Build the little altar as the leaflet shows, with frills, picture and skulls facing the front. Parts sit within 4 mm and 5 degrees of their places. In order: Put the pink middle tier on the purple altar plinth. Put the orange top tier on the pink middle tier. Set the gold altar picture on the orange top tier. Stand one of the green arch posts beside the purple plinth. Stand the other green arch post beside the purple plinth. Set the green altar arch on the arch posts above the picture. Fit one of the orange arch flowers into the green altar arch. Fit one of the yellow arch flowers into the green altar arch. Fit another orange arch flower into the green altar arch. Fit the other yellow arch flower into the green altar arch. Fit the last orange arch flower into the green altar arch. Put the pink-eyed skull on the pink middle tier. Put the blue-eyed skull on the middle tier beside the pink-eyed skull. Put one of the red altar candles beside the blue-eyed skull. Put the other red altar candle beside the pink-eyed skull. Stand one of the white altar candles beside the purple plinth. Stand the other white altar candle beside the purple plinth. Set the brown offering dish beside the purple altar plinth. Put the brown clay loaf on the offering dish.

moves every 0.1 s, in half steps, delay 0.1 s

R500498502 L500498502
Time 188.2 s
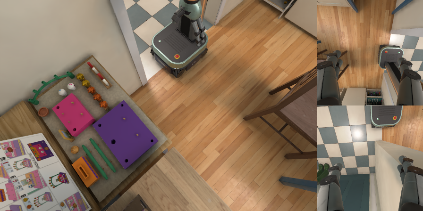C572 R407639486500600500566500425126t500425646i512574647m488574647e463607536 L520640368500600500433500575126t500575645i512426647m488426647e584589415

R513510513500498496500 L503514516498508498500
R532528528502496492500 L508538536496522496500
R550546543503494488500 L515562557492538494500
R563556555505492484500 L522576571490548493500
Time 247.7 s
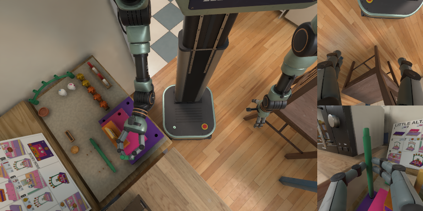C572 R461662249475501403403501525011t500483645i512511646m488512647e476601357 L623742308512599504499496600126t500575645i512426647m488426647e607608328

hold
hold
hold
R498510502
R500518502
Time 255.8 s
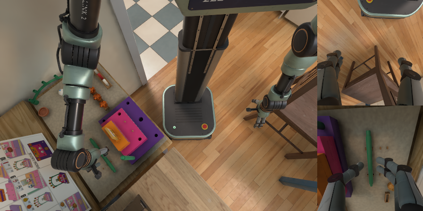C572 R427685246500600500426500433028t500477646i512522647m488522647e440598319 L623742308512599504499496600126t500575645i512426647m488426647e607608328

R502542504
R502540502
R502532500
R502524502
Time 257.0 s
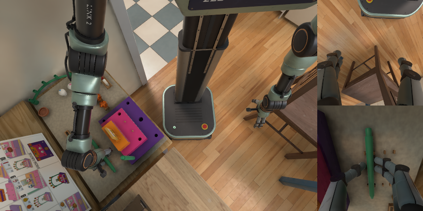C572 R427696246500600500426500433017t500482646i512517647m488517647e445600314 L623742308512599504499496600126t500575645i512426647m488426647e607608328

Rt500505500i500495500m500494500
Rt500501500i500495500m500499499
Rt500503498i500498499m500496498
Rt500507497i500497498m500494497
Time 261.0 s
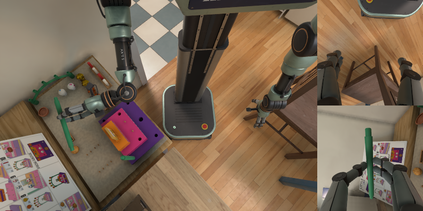C572 R410638281408499460490597520011t500485645i512514647m488513647e461593368 L623742308512599504499496600126t500575645i512426647m488426647e607608328

R507518518536472538500
R507520516536472538500
R509522516538472538500
R509520516536472538500
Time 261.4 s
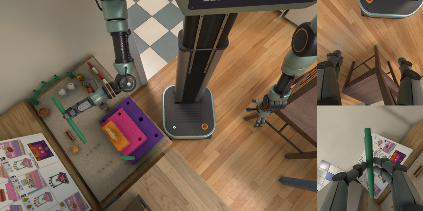C572 R412642284420490441460582540011t500485645i512514647m488514647e459590372 L623742308512599504499496600126t500575645i512426647m488426647e607608328

R509520516536472538500
R507520516536472538500
R507520516536472538500
R509520516536472538500
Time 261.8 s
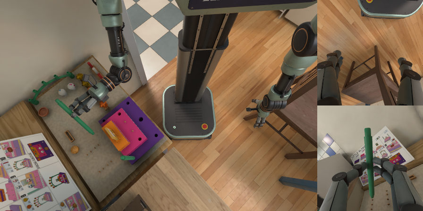C572 R414646287437488423432556548011t500485645i512514647m488514647e456586374 L623742308512599504499496600126t500575645i512426647m488426647e607608328

R513522515536472540500
R517522515536472540500
R529526515532472540500
R541530516528472539500
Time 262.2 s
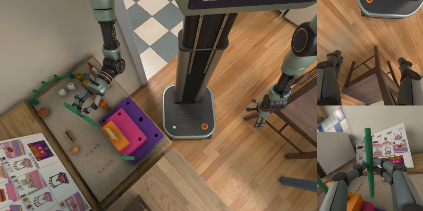C572 R417651289456495410412522542011t500485645i512514647m488514647e451583375 L623742308512599504499496600126t500575645i512426647m488426647e607608328

R539538510520478529500
R524540507511488517500
R512528501504494508500
R504510500
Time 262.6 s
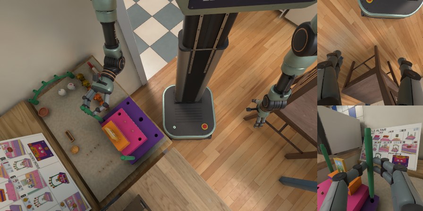C572 R424659291468500405405500532011t500485645i512514647m488514647e452585374 L623742308512599504499496600126t500575645i512426647m488426647e607608328

hold
hold
hold
R500504502
R500510502502500500500
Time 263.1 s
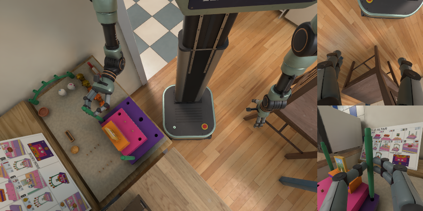C572 R424660291469500405405500531011t500485645i512514647m488514647e453586374 L623742308512599504499496600126t500575645i512426647m488426647e607608328

R500512500
R500510500
R500508500
R502508500
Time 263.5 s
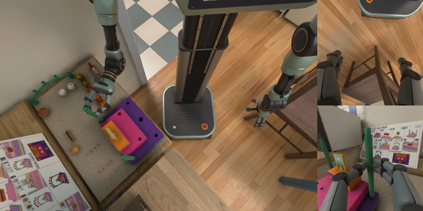C572 R424662291469501405405500531011t500485645i512514647m488514647e454587372 L623742308512599504499496600126t500575645i512426647m488426647e607608328

hold
hold
R500500500
hold
R500502500
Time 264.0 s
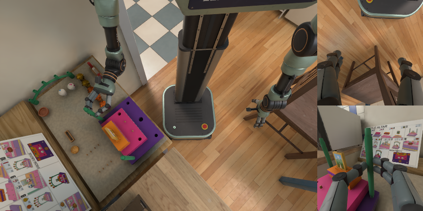C572 R424663291469501405405500531011t500485645i512514647m488514647e454588372 L623742308512599504499496600126t500575645i512426647m488426647e607608328

R500510500
R500516500
R500512500
hold
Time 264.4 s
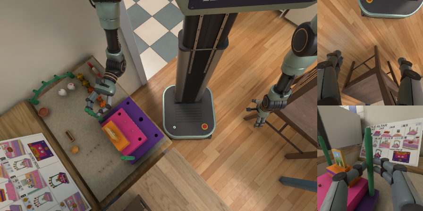C572 R424665292469501405405500531011t500485645i512514647m488514647e455589370 L623742308512599504499496600126t500575645i512426647m488426647e607608328

hold
R502500500
Rt500504498i500496498m500496499
Rt500501500i500499500m500499500
Rt500499500i500501500m500501500
Rt500498500i500502500m500502500
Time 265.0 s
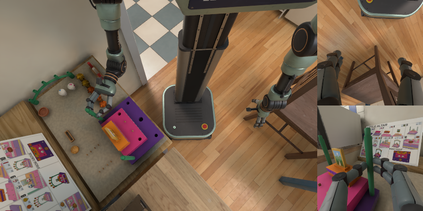C572 R424666291469501405405500531012t500485646i512514646m488514647e455590369 L623742308512599504499496600126t500575645i512426647m488426647e607608328

Rt500497500i500504500m500504500
Rt500496500i500505500m500505500
Rt500494500i500506500m500506500
Rt500496500
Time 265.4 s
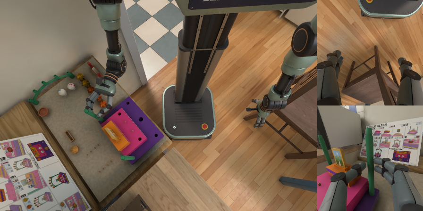C572 R424666291469501405405500531018t500482646i512517647m488517647e455590369 L623742308512599504499496600126t500575645i512426647m488426647e607608328

hold
Rm500501499
R500498502
R505498518
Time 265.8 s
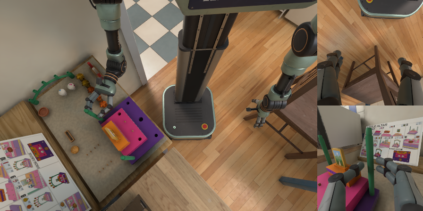C572 R424666292469501405405500531026t500478646i512521647m488521647e455590369 L623742308512599504499496600126t500575645i512426647m488426647e607608328

R512498537500500498500
R519502559498506496500
R522504573494512492500
R520506569489518487500
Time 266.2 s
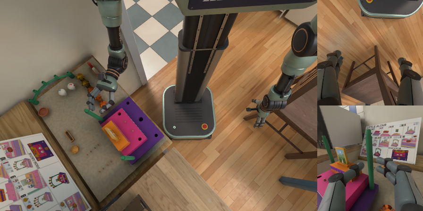C572 R426666298468501405405501532027t500478646i512521647m488522646e457589372 L623742308512599504499496600126t500575645i512426647m488426647e607608328

R515506549487522485500
R507504526491516488500
R502502508
hold
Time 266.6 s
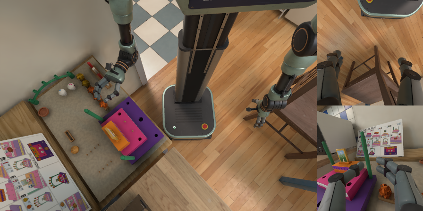C572 R429667309456498410411512544027t500478646i512521647m488522646e464590373 L623742309512599504499496600126t500575645i512426647m488426647e607608328

hold
R500500500
B499500499
B491498490
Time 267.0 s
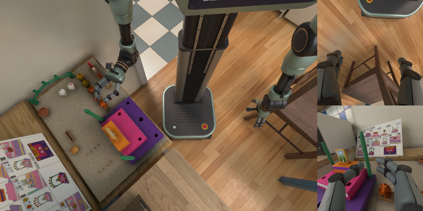C572 R429667309456498410411513544027t500478646i512521647m488522646e464590373 L623742308512599504499496600126t500575645i512426647m488426647e607608328

B476494473
B460491455
B451489444
B449489443
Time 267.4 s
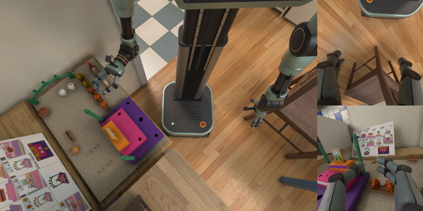C572 R426667323449498414414512550027t500478646i512521647m488522646e464590386 L619742310512599504506496600126t500575645i512426647m488426647e604608332

B453489448
B465492461
B483496479
hold
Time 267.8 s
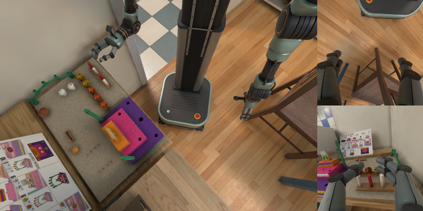C572 R419667363438497422422513562027t500478646i512521647m488522646e467590415 L608741320513599500520497598126t500575645i512426647m488426647e598608342

hold
hold
hold
hold
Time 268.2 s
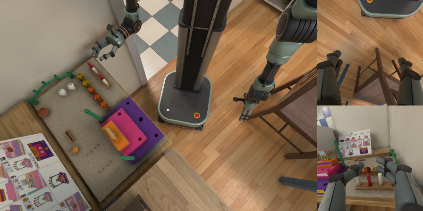C572 R420667361437498422423512562027t500478646i512521647m488522646e468590417 L608742318513599501522496598126t500575645i512426647m488426647e598608341

hold
hold
hold
hold
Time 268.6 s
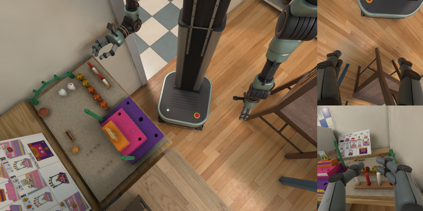C572 R420667363437498422423513562027t500478646i512521647m488522646e468590417 L608741319513599501521497598126t500575645i512426647m488426647e598608342

hold
R483490491489508491500
R467480484475518481500
R459476476465524476500
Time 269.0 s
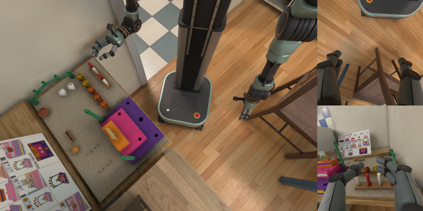C572 R419667362435497424424516563027t500478646i512521647m488522646e468590417 L608742319513599501521496598126t500575645i512426647m488426647e598608342

R461480476459524476500
R469488480453524476500
R475494483449526479500
R479498487449526479500
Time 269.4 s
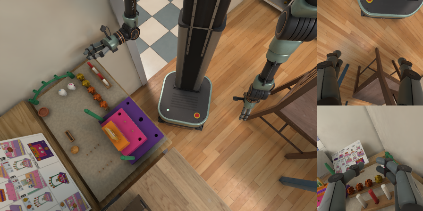C572 R410663358423489437440546566027t500478646i512521647m488522646e468593414 L608742319513599501521496598126t500575645i512426647m488426647e598608342

R479496487449524481500
R479498487447524481500
R479498487449524481500
R477496487449524479500
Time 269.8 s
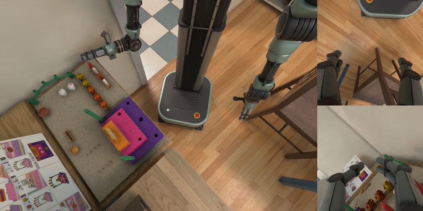C572 R406662356412481457459575552027t500478646i512521647m488522646e469598405 L608742319513599501521496598126t500575645i512426647m488426647e598608342

R479496487449522479500
R479496487449522481500
R479496487449524483500
R477496487447524483500
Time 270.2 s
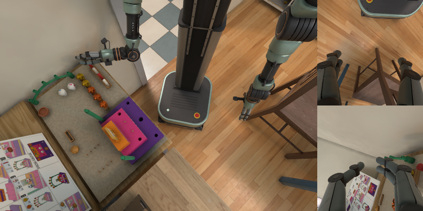C572 R401662354404482479477594525027t500478646i512521647m488522646e470601400 L608742319513599501521496598126t500575645i512426647m488426647e598608342

R475496487447524485500
R473496485447524487500
R473496485447524489500
R473496485446524493500
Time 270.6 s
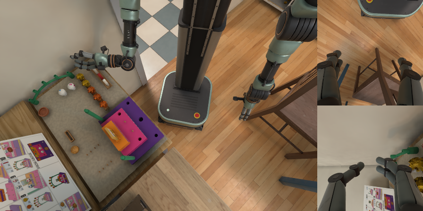C572 R396661352401489502489599491027t500478646i512521647m488522646e468603395 L608742319513599501521496598126t500575645i512426647m488426647e598608342

R473496487446524497500
R473498485446526499500
R473498487448526499500
R473498487446526501500
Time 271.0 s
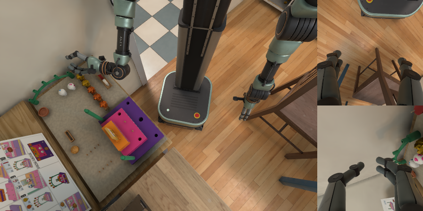C572 R390661350402496522487589456027t500478646i512521647m488522646e464605388 L608742319513599501521496598126t500575645i512426647m488426647e598608342

R473496487446528503500
R475496487446528503500
R475496489446526503500
R475496489446526503500
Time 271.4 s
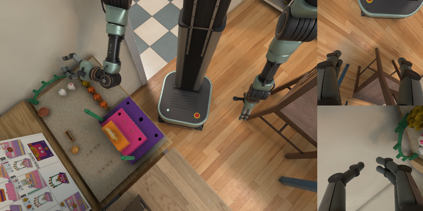C572 R385661347408506540474567430027t500478646i512521647m488522646e458606381 L608742319513599501521496598126t500575645i512426647m488426647e598608342

R475496489448526503500
R473496489448528503500
R473496489448528503500
R471498487448530503500
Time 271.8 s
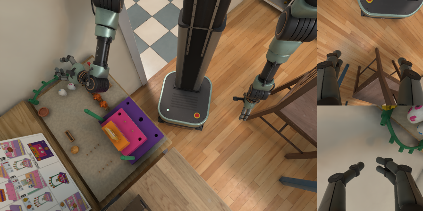C572 R380661345417521551458536417027t500478646i512521647m488522646e451605378 L608742319513599501521496598126t500575645i512426647m488426647e598608342

R471498489450532505500
R471496487452534505500
R471498489452534505500
R471498489454536506500
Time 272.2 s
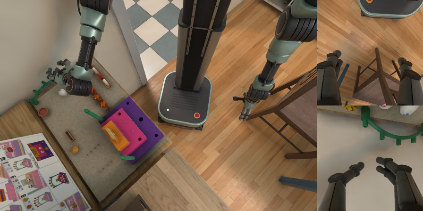C572 R374661343428538558439504421027t500478646i512521647m488522646e442602375 L608742319513599501521496598126t500575645i512426647m488426647e598608342

R472498491454540506500
R471498489458542504500
R471500489458542504500
R474500491458542504500
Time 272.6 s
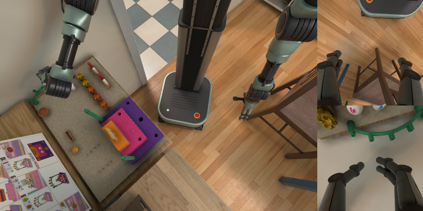C572 R368661341442554561420479444027t500478646i512521647m488522646e433598371 L608742319513599501521496598126t500575645i512426647m488426647e598608342

R474500491458544506500
R472500491460546506500
R474500491460544504500
R474502493460544504500
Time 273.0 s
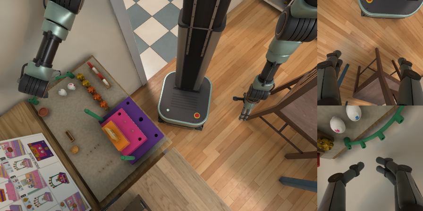C572 R363662339459569559409464479027t500478646i512521647m488522646e424592368 L608742319513599501521496598126t500575645i512426647m488426647e598608342

R472502493458544504500
R474504491458544504500
R474504493460544504500
R474506493460544504500
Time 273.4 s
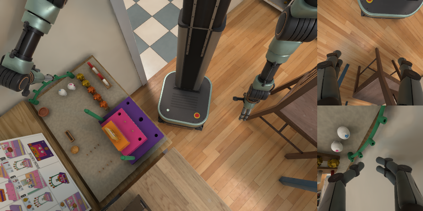C572 R357664336473583548410460519027t500478646i512522647m488522646e416585369 L608742319513599501521496598126t500575645i512426647m488426647e598608342

R474506493460544504500
R474506495460546504500
R476508495460544504500
R482520495468534504500
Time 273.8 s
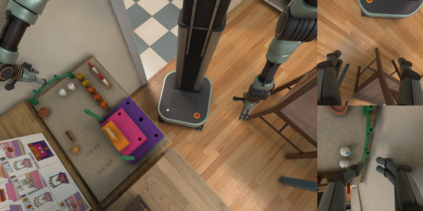C572 R352666335483594531424468556027t500478646i512522647m488522646e411580371 L608742319513599501521496598126t500575645i512426647m488426647e598608342

R488530499478524503500
R496522498488512501500
hold
R502498500
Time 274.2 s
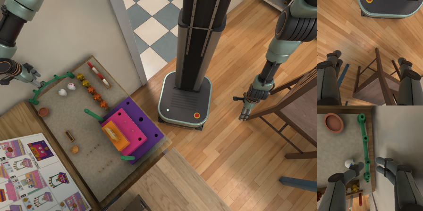C572 R349671333486597517437478574027t500478646i512522647m488522646e410579371 L608742319513599501521496598126t500575645i512426647m488426647e598608342

hold
R502502502
R502524502
R504546502500500502500
